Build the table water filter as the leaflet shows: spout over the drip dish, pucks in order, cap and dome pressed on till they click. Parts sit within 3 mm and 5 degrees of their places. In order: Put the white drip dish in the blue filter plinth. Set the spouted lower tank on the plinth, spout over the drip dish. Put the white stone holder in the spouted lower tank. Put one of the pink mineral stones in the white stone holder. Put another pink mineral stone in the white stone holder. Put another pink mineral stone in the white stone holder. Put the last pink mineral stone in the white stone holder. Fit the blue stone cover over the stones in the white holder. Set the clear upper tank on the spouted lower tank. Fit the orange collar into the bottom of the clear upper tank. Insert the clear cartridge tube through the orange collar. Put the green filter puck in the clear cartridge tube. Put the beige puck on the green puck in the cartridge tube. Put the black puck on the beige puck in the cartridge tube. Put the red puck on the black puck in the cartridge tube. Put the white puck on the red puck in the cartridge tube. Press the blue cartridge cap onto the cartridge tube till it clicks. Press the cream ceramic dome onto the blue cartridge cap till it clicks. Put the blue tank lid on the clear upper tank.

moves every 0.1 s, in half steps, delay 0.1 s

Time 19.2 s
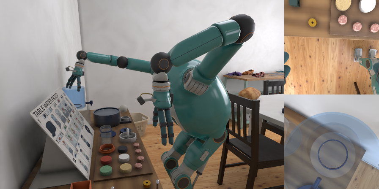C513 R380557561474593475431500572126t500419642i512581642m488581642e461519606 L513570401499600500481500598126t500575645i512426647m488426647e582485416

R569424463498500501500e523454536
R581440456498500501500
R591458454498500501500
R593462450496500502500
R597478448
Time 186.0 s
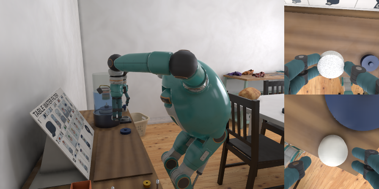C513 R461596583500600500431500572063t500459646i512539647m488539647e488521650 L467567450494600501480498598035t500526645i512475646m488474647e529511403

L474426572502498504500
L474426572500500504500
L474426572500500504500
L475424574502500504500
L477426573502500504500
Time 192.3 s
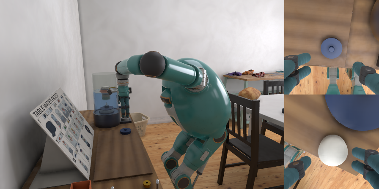C513 R461596583500600500431500572063t500459646i512539647m488539647e489521650 L474586483500600499480501598065t500542645i512459647m488459647e506519417

L500572500e488530504
L502540499
hold
L500500500
hold
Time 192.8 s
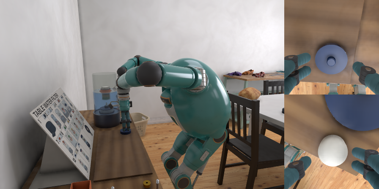C513 R461596583500600500431500572063t500459646i512539647m488539647e489521650 L474599483500600500480500598065t500542645i512459647m488459647e504523417

Lt500499500i500501500m500501500
L500502500t500496500i500503500m500503500
L500506500t500499500i500501500m500501500
L501514502
L501522502
L500526500
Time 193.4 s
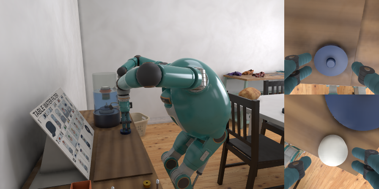C513 R461596583500600500431500572063t500459646i512539647m488539647e489521650 L474601483500600500480500598063t500540645i512461647m488461647e504524418

L500526500
L500516500
L500504500501500502500
L500500500
Lt500495500i500505500m500505500
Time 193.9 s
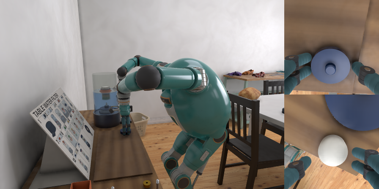C513 R461596583500600500431500572063t500459646i512539647m488539647e489521650 L474605483500600500480500598063t500541645i512461647m488461647e503526417

hold
Lt500495500i500505500m500505500
Lt500495500i500505500m500505500
Lt500501500i500500499m500505500
Lt500496499i500503499m500503499
Lt500487497i500509498m500508498
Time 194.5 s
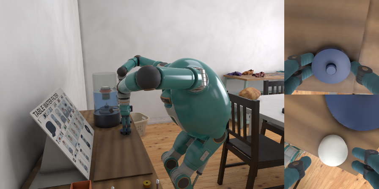C513 R461596583500600500431500572063t500459646i512539647m488539647e489521650 L474605483500600500480500598055t500537646i512465646m488465647e503526417

Lt500479495i500514497m500513497
Lt500479495i500515497m500515497
Li500516497m500516497
Lt500480495
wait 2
L499474498
L497446499
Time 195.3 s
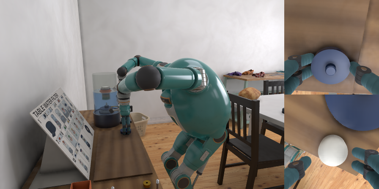C513 R461596583500600500431500572063t500459646i512539647m488539647e489521650 L474603483500600500480500598052t500534645i512466646m488465646e504526417

L498420501
L499406503
L497396504e514448502
L494394505e513446504
L488398513501500502500e507448514
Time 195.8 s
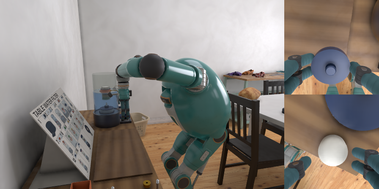C513 R461596583500600500431500572063t500459646i512539647m488539647e489521650 L473578484499600500480500598052t500534645i512466646m488465646e507513417

L482400523502500504500
L479402529501498506500
L475402531501498506500
L473404532501500506500
L473406532501500506500
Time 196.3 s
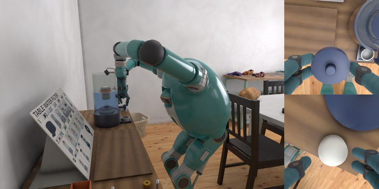C513 R461596583500600500431500572063t500459646i512539647m488539647e489521650 L467551491494600502479497598052t500534645i512466646m488465646e506502425

L473404532502500508500e495456539
L473404532502500508500e495454543
L474406533502500508500e493458548
L470410538501500506500e492462554
L458430550503500505500
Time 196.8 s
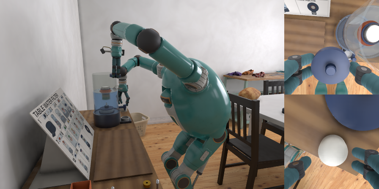C513 R461596583500600500431500572063t500459646i512539647m488539647e488521650 L460526500488599503480494598052t500534645i512466646m488465646e504491437

L448452565
L437478575501500502500
L435498578
L443530569501500497500
L456558554498500492500
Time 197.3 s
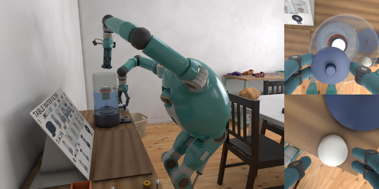C513 R461596583500600500431500572063t500459646i512539647m488539647e488521650 L445522519488599505480493598052t500534645i512466646m488465646e495490461

L473584530496500488500
L489596510495500487500
L497586499495500489500
L500564500495500491500
L501534502
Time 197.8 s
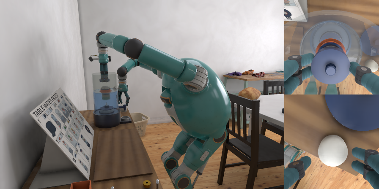C513 R461596583500600500431500572063t500459646i512539647m488539647e489521650 L441543523499600500479500598052t500534645i512466646m488465646e488501467

hold
hold
hold
hold
L502504499501500497500
L502508499
